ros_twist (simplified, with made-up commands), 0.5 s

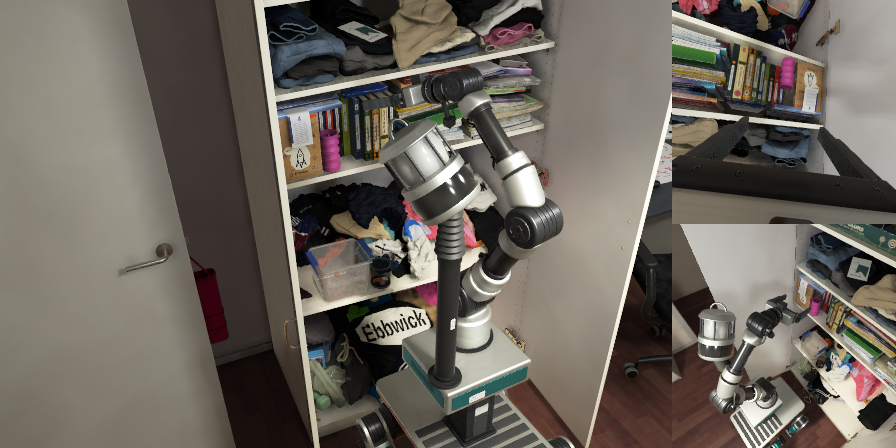R 323 73 1510, 90 24 -37, -25 97 5, 128. Camera -1032 794 2110, 78 -31 -54, -41 -91 -7

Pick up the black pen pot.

twist: {linear: {x: 0.111, y: -0.041, z: -0.218}, angular: {x: -0.03, y: 0.31, z: -0.17}}
gripper: {position: 0.128}
